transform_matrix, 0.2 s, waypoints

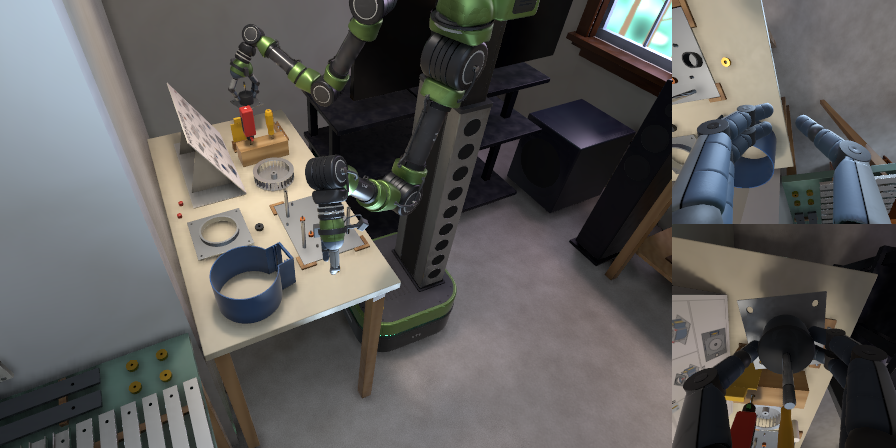R 456 -575 960, 0 0 -100, -96 -27 0, 49, tips 0 -32 145, 12 34 147, -12 34 147. L 483 419 1030, 0 0 -100, 23 97 0, 25, tips 0 22 146, 12 -20 147, -12 -20 147. Base. Camera 745 1065 1867, -27 -65 -71, -92 38 1
right matrix: 0.273 -0.962 0.005 0.456 -0.962 -0.273 -0.002 -0.575 0.003 -0.004 -1.000 0.960; gripper: 0.049; thumb: 0.000 -0.032 0.145; index: 0.012 0.034 0.147; middle: -0.012 0.034 0.147
left matrix: -0.973 0.230 0.001 0.483 0.230 0.973 0.001 0.419 -0.001 0.001 -1.000 1.030; gripper: 0.025; thumb: 0.000 0.022 0.146; index: 0.012 -0.020 0.147; middle: -0.012 -0.020 0.147
base: 0.000 0.000 0.000

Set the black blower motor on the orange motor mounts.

right matrix: 0.281 -0.959 0.027 0.461 -0.959 -0.281 -0.014 -0.570 0.021 -0.022 -1.000 1.036; gripper: 0.034; thumb: 0.000 0.002 0.131; index: 0.012 0.004 0.138; middle: -0.012 0.004 0.138
left matrix: -0.973 0.230 0.002 0.483 0.230 0.973 -0.001 0.419 -0.002 -0.001 -1.000 1.030; middle: -0.012 -0.021 0.147
